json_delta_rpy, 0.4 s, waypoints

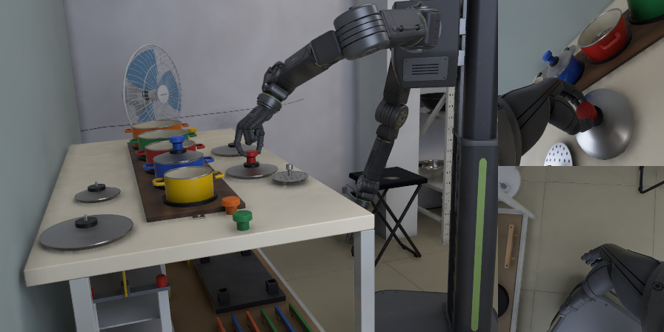R 276 -276 441, 27 72 -63, 10 -68 -73, 81, tips 13 -10 103, 18 89 104, 3 90 105, -11 90 102, -24 88 86. L 486 352 909, -1 0 -100, -77 -64 0, 28, tips 13 -19 104, 20 -60 105, 5 -59 105, -9 -33 51, -18 -34 46. Base. Camera 172 1572 1177, 25 -94 -24, -97 -24 -6

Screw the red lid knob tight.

{"right": {"position": {"x": -0.1, "y": 0.4, "z": 0.1}, "rotation": {"roll": -0.1, "pitch": 0.1, "yaw": 0.0}, "index": {"index_x": 0.0, "index_y": -0.1, "index_z": 0.0}, "ring": {"ring_x": 0.0, "ring_y": -0.1, "ring_z": 0.0}}, "left": {"position": {"x": 0.7, "y": 0.2, "z": -5.6}, "rotation": {"roll": -0.3, "pitch": 0.1, "yaw": -47.8}, "grip": 0.16, "thumb": {"thumb_x": 1.1, "thumb_y": -22.1, "thumb_z": -7.0}, "index": {"index_x": -2.0, "index_y": 11.0, "index_z": -3.0}, "middle": {"middle_x": -0.2, "middle_y": 11.8, "middle_z": -4.4}, "ring": {"ring_x": 0.0, "ring_y": -0.5, "ring_z": -2.3}, "little": {"little_x": 0.0, "little_y": -0.6, "little_z": -2.0}}}
